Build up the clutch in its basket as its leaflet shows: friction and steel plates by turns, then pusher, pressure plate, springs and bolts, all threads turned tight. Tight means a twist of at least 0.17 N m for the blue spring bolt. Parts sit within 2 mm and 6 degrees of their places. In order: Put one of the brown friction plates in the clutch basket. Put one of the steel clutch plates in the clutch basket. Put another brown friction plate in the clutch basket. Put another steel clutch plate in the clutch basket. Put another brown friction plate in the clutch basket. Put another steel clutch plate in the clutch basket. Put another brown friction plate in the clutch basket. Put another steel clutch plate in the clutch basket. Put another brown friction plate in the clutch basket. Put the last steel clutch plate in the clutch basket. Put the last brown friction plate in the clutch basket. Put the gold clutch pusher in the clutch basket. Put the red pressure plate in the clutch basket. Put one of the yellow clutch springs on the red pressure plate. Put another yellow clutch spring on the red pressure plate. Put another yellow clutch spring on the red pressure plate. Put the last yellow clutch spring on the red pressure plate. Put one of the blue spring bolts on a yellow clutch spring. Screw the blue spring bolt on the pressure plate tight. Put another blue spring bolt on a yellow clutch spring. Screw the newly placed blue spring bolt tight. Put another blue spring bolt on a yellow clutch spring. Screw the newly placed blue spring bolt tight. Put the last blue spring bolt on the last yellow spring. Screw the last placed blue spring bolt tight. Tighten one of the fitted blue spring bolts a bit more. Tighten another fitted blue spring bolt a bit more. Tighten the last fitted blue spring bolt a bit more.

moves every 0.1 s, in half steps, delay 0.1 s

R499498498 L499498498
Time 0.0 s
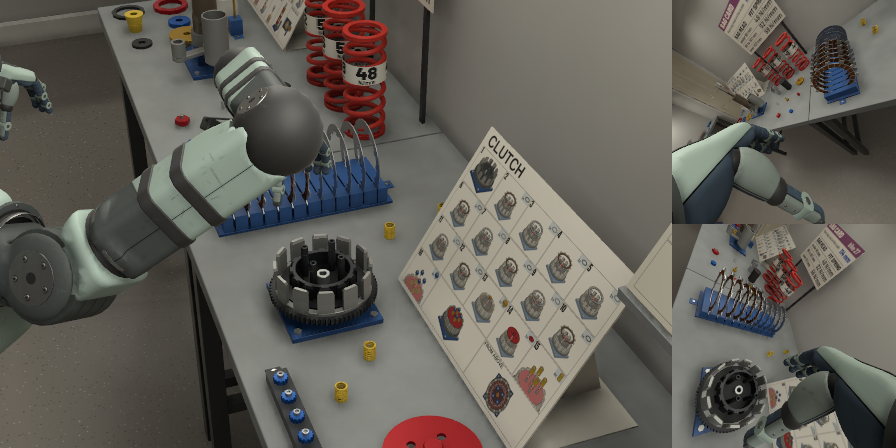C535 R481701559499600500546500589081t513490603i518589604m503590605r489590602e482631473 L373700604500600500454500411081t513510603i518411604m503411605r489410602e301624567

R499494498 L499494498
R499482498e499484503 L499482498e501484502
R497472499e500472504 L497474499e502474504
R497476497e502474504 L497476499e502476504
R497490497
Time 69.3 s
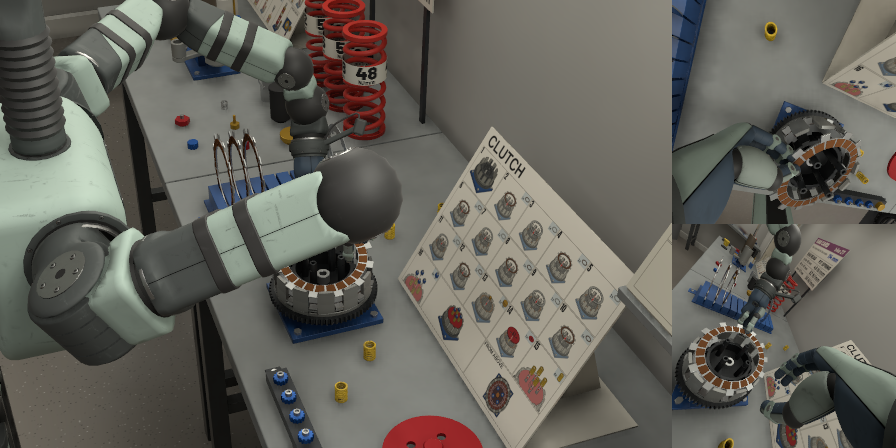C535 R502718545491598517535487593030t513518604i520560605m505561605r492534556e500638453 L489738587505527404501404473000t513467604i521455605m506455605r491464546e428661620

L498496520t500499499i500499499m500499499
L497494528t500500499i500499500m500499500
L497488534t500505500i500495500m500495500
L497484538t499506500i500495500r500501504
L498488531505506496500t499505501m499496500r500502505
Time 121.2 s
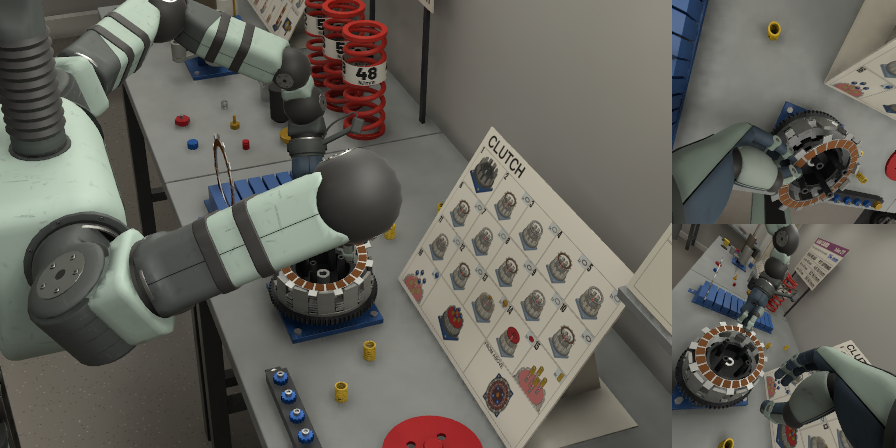C535 R502718545491598517535487593030t513518604i520560605m505561605r492534556e500638453 L488738588507525403501403475001t513469605i521455606m506455606r492464547e426662621

L498496525t500502500i500497500m500497500
L496490532t500506500i499493500m500493500r500501502
L495484539502500499500t500505501m500494500r500501504
L496484532507504495500t500503500r500502505
L498484520512510493500i500499500r500501505
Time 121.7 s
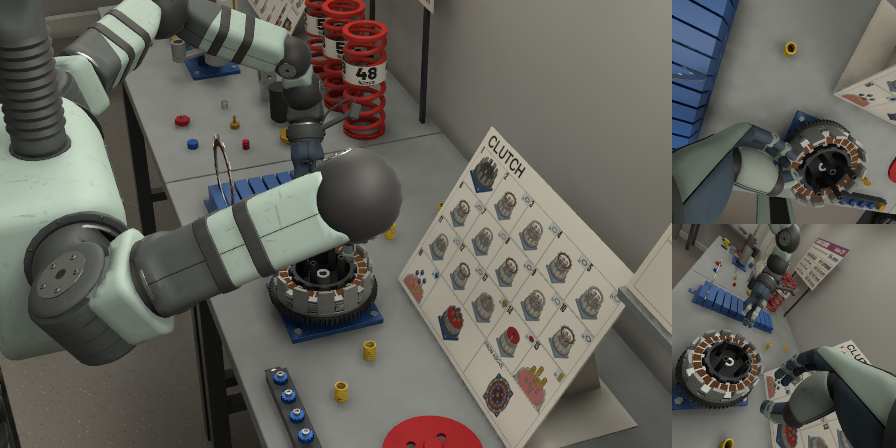C535 R502718546491598517535487593030t513518604i520560605m505561605r492534556e500638453 L488736597507526404500403474012t513473605i520449605m506449605r492465550e427660620

L498482520518518490500r500501504
L498478525522522486500r500500503
L500476530523522483500t499500500
L498476531523524483500
L496476532526524484500
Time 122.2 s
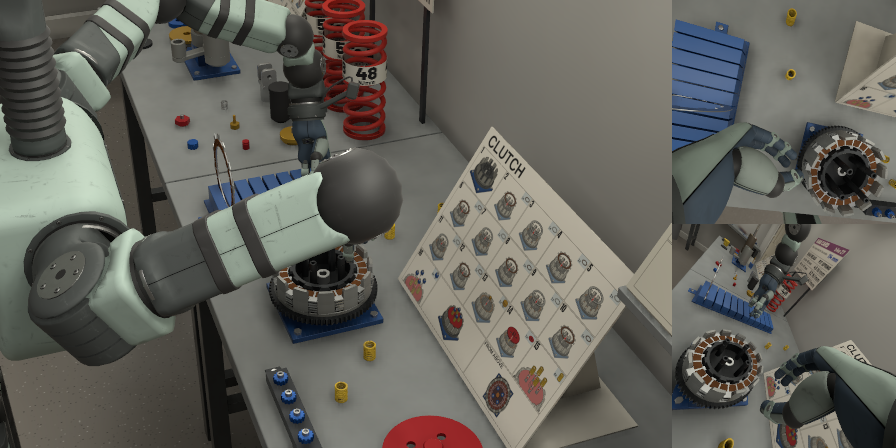C535 R502718545491598517535487593030t513518604i520560605m505561605r492534556e500638453 L487732605494543410482411458012t513473604i520448605m506448605r492466555e427653619

L496478532526522484500
L497480529523522483500
L497482528523524483500
L497482528526524484500
L497482528524522485500e486488502
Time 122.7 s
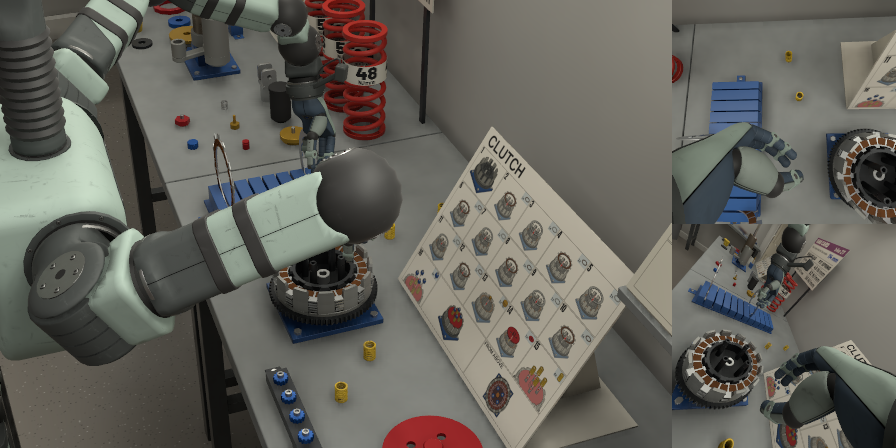C535 R502718546491598517535487593030t513518604i520560605m505561605r492534556e500638453 L486727615484565426458427445012t512473604i520448605m506448605r492466555e424646618

L496484530523522483500
L496486530524522485500
L496484530526522484500
L496484530525524483500
L495486528523524483500
